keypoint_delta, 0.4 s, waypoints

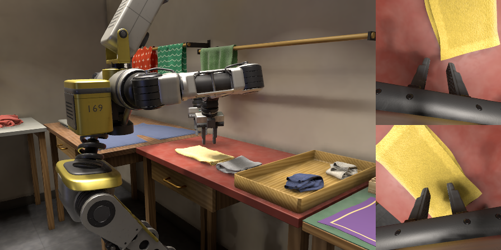R 83 296 1231, -1 98 22, 99 -2 12, 33. L 58 296 1397, 3 99 -15, -99 2 -12, 32. Base. Camera 1130, 0 18 98, 100 2 0

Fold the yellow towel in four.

R441495515523500519522497489 L500494503498501517497498486 B500500500
